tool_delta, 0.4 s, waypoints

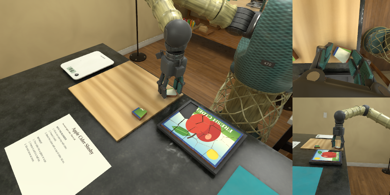R 98 470 557, -1 100 -1, 91 1 41, 59. Camera 505, 0 68 73, 100 0 0

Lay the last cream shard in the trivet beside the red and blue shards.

R500500500500500499487
